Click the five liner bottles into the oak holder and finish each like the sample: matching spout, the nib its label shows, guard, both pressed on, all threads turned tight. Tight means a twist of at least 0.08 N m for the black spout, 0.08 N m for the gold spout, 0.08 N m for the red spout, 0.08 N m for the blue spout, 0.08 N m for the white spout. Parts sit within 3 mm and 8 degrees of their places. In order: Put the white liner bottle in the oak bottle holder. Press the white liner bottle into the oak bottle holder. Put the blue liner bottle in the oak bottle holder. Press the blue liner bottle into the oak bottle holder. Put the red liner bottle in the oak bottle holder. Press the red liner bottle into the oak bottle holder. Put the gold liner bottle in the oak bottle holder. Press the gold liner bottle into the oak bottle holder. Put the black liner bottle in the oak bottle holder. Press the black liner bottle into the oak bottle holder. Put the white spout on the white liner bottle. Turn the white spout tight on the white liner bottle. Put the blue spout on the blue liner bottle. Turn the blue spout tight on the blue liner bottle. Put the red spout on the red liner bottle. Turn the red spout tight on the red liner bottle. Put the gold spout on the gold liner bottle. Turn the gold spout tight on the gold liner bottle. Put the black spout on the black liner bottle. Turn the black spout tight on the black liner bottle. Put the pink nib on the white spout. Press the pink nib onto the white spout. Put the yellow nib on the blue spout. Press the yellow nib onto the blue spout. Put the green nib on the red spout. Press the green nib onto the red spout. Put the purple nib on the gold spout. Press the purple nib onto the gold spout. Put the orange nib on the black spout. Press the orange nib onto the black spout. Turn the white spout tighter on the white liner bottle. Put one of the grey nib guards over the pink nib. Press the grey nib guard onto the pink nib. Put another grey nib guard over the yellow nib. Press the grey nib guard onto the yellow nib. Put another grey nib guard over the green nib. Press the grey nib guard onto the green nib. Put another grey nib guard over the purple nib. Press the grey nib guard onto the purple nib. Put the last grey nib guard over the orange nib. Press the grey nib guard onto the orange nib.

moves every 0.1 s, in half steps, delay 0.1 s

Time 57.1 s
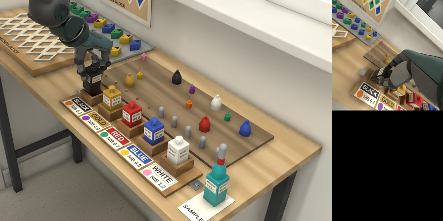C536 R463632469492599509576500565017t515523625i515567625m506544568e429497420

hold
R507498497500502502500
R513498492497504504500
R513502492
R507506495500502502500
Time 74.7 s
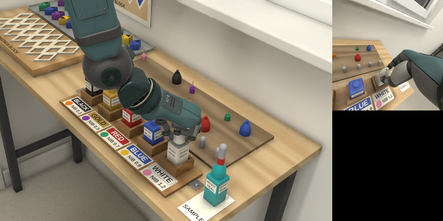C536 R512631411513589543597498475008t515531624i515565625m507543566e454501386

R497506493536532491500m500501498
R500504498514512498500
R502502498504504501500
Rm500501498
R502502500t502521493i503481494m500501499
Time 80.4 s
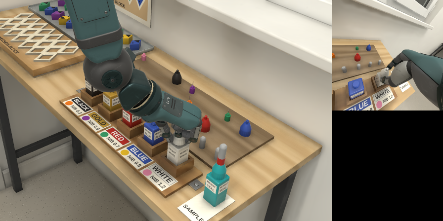C536 R512632411512589543597499474008t513531624i516564625m506543568e454502386

R497502495534530489500
R500502500513510494500t508527489m500500497
hold
R504502501500500498500
R504500501t506520493i503478492m500501499
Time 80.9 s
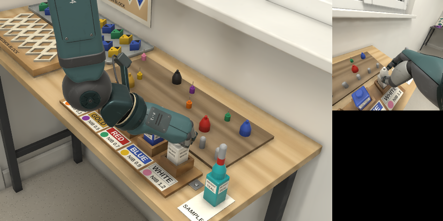C536 R512632410523581554592500461007t513532624i516564626m506543564e456505386

Rt502507498i501493498m500501500
R504498503t499499500i500501500m500500501
Rt499498500i500504500
R502498500t500496500i500505500
R502496500t502492500i500508500m500499504
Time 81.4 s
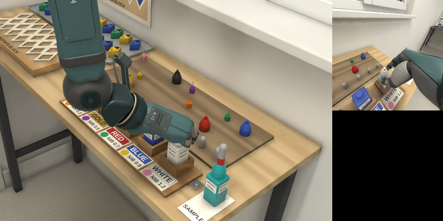C536 R512632410523581554592500461013t511528624i516568626m506544565e456505386

R502492500t504492500i499505500m500500506
R502476502498498500500t503495501i499502500m500500506
R505460505496496499500t502499501m500500505
R516462513490490500500t501501500m500500504
R529478523484482500500
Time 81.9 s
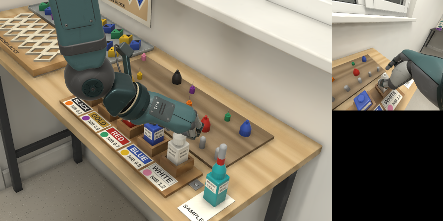C536 R514625412521583552594498465022t515521625i515573626m506543573e452499385

R543496537474474500500
R556510545468466499500
R563516550464460498500
R566516555462458498500
R568516557462456496500
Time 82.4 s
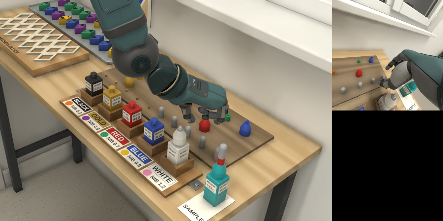C536 R528627423508595530600492498021t515522624i515573626m506543574e454504390

R566518555464456497500
R566518555464456497500
R566518555464456495500
R563518554468456495500
R556518547472460496500
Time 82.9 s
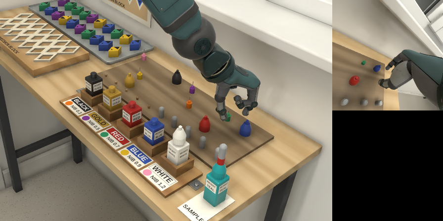C536 R546633436505600499591496541021t515522624i515573626m506543574e459521397

R541520535478470497500
R527520524486480498500
R512512512
R503504505
R500500500500500498500
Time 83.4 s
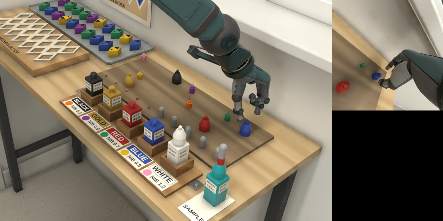C536 R553637441507599489584501555021t515522624i515573626m506543574e460533399

hold
hold
R502524500
R502546502
R500554502
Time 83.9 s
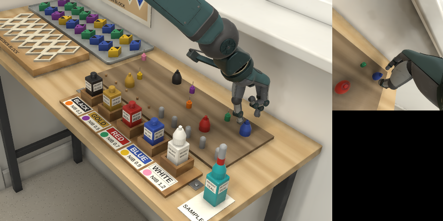C536 R553642441507599489583500555021t515522624i515573626m506543574e461538400

R500544500t500504500i500494499
R500528500
Rt500504500i500494500
R500502500t500504500i500496500
Ri500496500
